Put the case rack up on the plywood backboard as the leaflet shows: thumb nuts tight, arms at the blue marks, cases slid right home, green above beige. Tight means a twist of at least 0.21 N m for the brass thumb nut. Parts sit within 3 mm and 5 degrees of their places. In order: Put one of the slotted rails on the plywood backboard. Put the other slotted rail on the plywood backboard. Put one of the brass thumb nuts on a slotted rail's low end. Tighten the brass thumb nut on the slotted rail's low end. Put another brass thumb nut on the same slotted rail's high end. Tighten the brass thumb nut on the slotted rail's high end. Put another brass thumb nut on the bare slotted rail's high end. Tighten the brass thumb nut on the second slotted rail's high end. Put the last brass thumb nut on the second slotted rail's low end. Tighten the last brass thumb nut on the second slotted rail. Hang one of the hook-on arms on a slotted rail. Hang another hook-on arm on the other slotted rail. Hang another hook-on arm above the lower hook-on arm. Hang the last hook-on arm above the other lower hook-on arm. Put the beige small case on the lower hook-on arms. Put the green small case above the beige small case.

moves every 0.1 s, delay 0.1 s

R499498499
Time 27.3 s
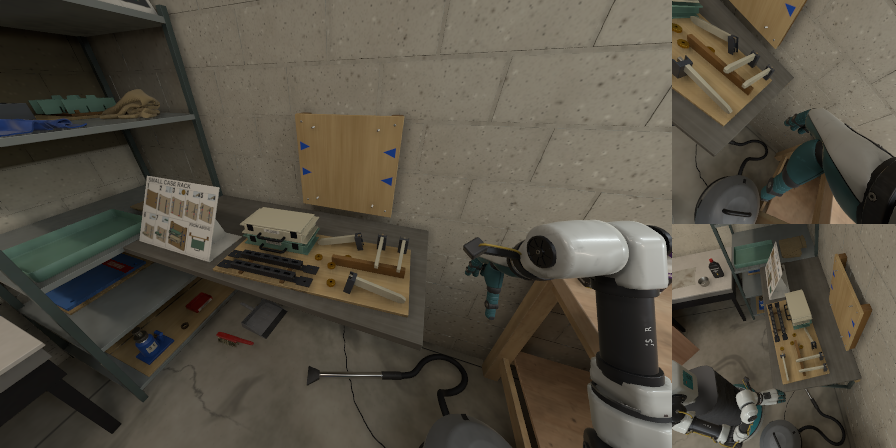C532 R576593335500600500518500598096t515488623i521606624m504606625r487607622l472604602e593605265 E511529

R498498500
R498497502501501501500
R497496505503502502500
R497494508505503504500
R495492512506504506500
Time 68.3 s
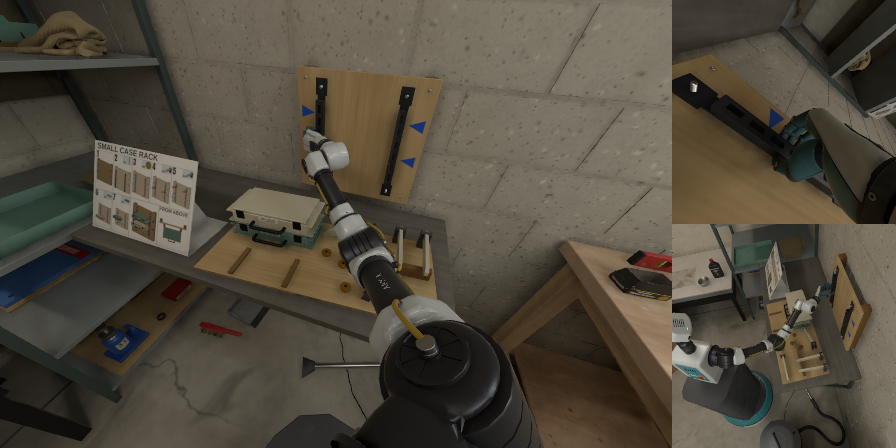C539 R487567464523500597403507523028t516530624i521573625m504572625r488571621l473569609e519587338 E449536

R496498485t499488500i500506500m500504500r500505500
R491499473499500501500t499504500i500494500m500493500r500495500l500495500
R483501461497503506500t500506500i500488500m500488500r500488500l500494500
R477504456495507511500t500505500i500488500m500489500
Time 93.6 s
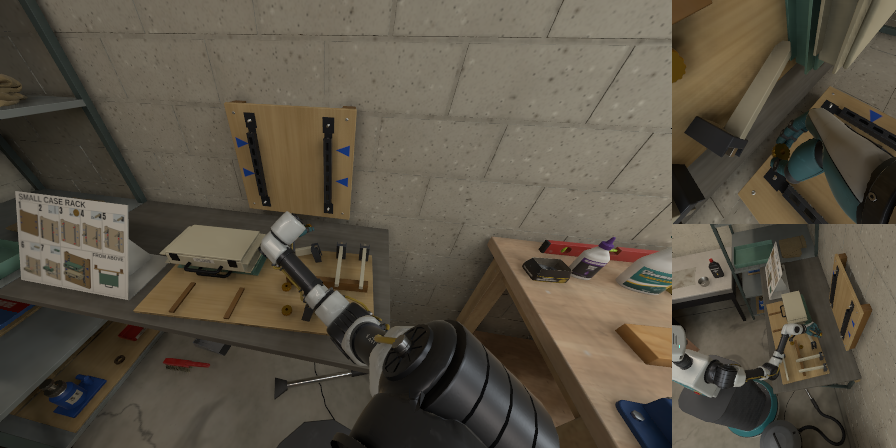C537 R475626416555541573418542538021t517527624i522563626m506564625r490543556l478542551e511620314 E449536

R519499522505482479500
R519499522505482478500
R519498522505482478500t502540482
R519499522505481478500
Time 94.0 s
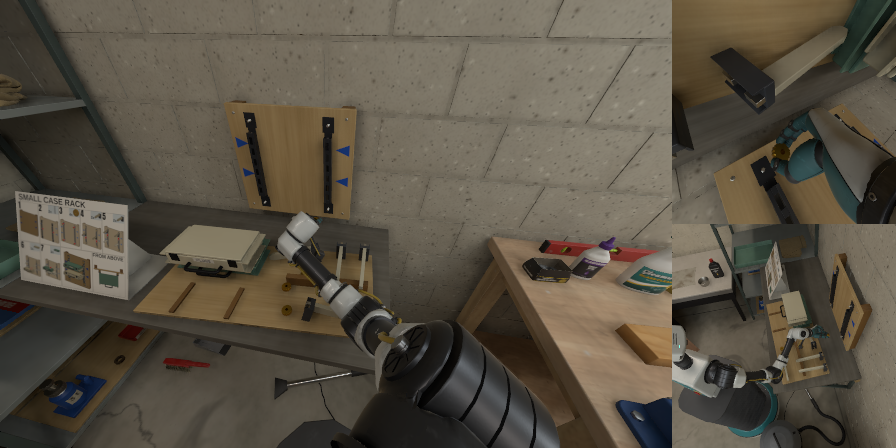C537 R482626426543521588426564522021t516527624i522563626m507564625r490543556l478542551e519618317 E449536

R519499522505482479500
R517498520505484481500
R515497516504487484500
R511498511503490488500
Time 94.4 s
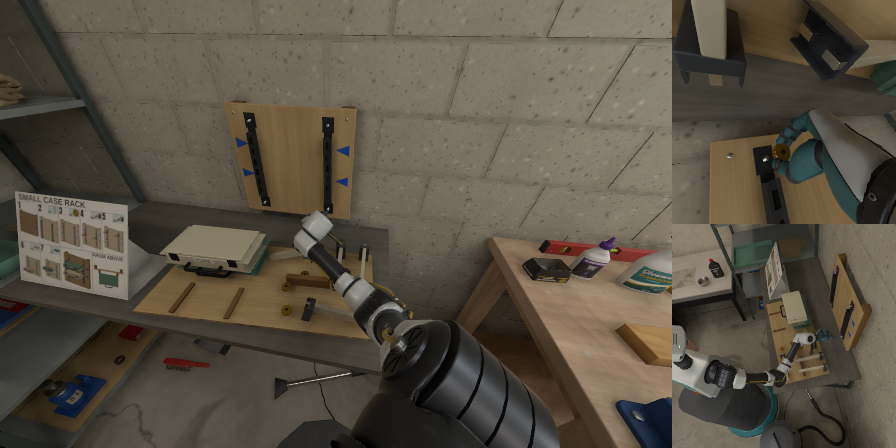C537 R488626436525504597443581511021t513528624i522562626m507565626r490543556l478542551e526615320 E449536

R507498507502494492500t506539482i499479491m498480490
R503498503501497496500
hold
R501498499500499500500i495482493
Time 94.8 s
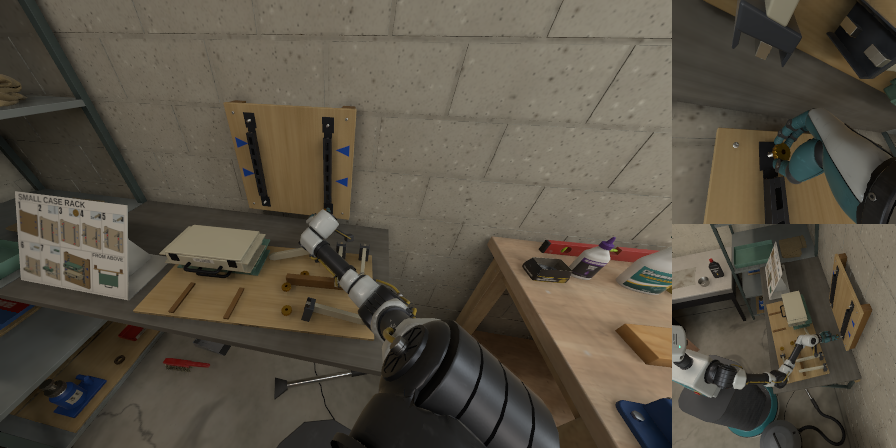C537 R490626439517500598451586509020t513528624i526560625m505565626r490543556l478542551e528614322 E449536

hold
hold
Rt507539482i496481492
hold
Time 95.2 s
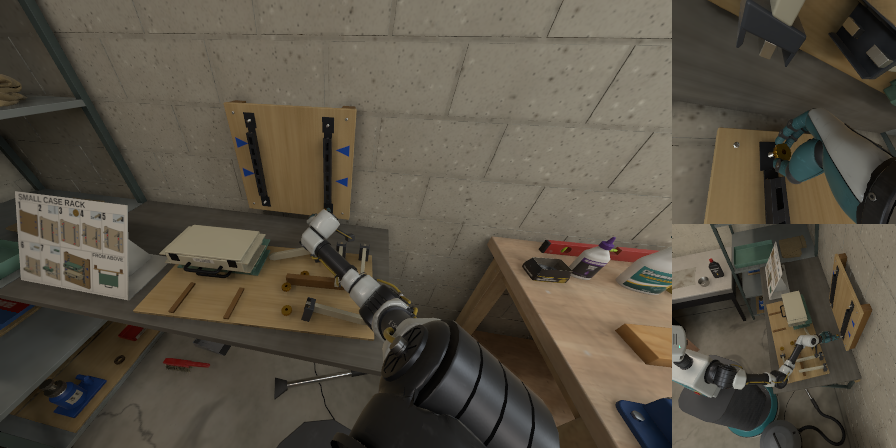C537 R491626439517500599450586508020t513528624i524561626m505566626r490543556l478542551e529614322 E449536

hold
R500497499
R502498501
R503498503
